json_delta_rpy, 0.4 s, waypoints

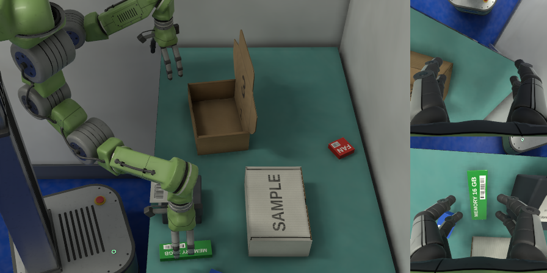R 309 -536 74, 0 0 -100, 24 97 0, 75, tips 18 -50 147, 18 42 147, -18 42 147, -18 -41 147. L 455 108 120, 0 0 -100, -12 99 0, 126, tips 18 74 146, 18 -74 147, -18 -74 146, -18 74 146. Base. Camera 99 -1330 1355, 22 64 -74, 95 -32 0

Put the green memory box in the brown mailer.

{"right": {"position": {"x": 2.6, "y": -2.0, "z": -22.1}, "rotation": {"roll": -0.1, "pitch": -0.1, "yaw": 0.0}, "grip": 0.48, "thumb": {"thumb_x": 0.0, "thumb_y": 5.8, "thumb_z": -1.0}, "index": {"index_x": 0.0, "index_y": -8.2, "index_z": -1.0}, "middle": {"middle_x": 0.0, "middle_y": -8.0, "middle_z": -1.0}, "ring": {"ring_x": 0.0, "ring_y": 8.2, "ring_z": -1.0}}, "left": {"position": {"x": -0.1, "y": 0.1, "z": 0.0}, "thumb": {"thumb_x": 0.1, "thumb_y": -0.7, "thumb_z": 0.4}, "middle": {"middle_x": 0.0, "middle_y": 0.1, "middle_z": 0.1}, "ring": {"ring_x": 0.0, "ring_y": -0.1, "ring_z": 0.1}}, "base": {"forward": 0.1, "left": 0.0, "turn_left": 0.0}}
